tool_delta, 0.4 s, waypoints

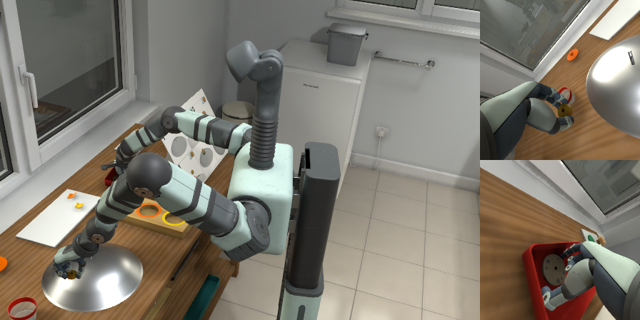R -397 1119 1668, -1 100 1, -38 -1 93, 43, tips 13 2 98, 12 79 102, 5 37 58, -9 36 50. L -378 974 988, 0 100 -1, 99 0 -13, 20, tips 12 -22 104, 20 -54 106, 4 -55 105, -9 -36 47. Base. Camera 1131, 4 51 86, 100 -7 0

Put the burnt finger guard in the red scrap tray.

R499501504501499500496t500504500i501496501m500499504r500498505 L501499501500500500486t501490497i499506498m500505498r500500500 B500500500
